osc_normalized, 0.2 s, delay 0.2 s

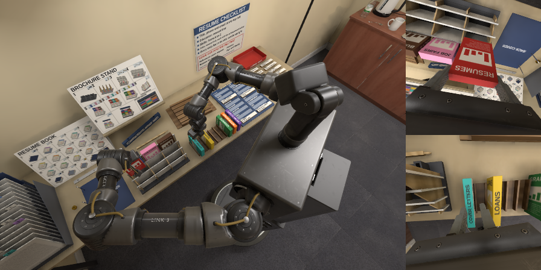R 478 -94 157, 13 -4 -99, -21 -98 1, 30. L 645 266 299, 39 -15 -91, 35 94 0, 95. Base. Camera 120 348 1184, 28 -40 -87, -85 -53 -3

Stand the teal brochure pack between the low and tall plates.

[-0.003, 0.011, -0.025, 0.018, 0.024, -0.028, 0.46, 0.004, -0.002, -0.002, 0.000, 0.000, 0.000, -0.54, 0.000, 0.000, 0.000]
